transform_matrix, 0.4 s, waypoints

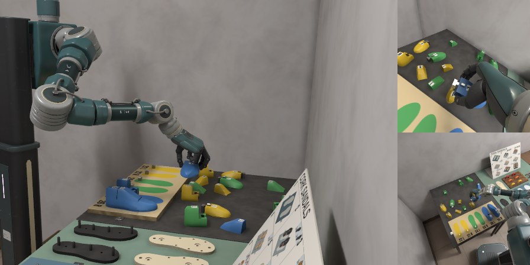R 219 -509 128, 23 15 -96, 55 -84 -1, 48, tips 15 14 124, 24 75 125, 7 78 125, -10 43 56, -22 42 50. Base. Camera -818 -1234 511, 81 55 -21, 57 -82 4
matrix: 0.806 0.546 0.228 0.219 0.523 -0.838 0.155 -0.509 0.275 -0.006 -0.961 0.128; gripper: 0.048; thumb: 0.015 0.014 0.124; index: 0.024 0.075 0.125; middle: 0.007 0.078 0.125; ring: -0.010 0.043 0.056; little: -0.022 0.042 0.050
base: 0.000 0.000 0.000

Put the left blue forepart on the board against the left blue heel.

matrix: 0.427 0.898 0.111 0.172 0.863 -0.441 0.246 -0.463 0.269 -0.009 -0.963 0.128; gripper: 0.033; thumb: 0.017 0.043 0.117; index: 0.023 0.060 0.122; middle: 0.006 0.063 0.121; little: -0.021 0.041 0.051
